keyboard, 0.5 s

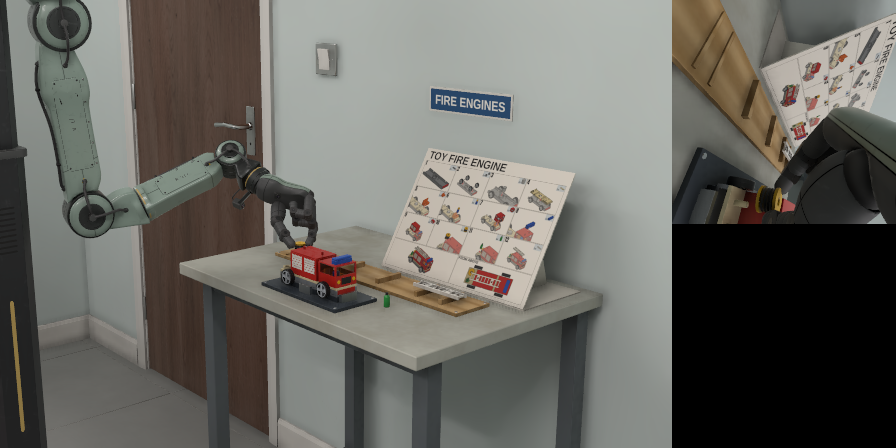R -80 553 2090, 19 64 -74, 98 -4 22, 10, tips 20 34 148, 22 74 150, 8 54 76, -14 51 67. Base. Camera 648, 0 24 97, 100 0 0

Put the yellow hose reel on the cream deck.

> a1 f8 s10 e2 x10
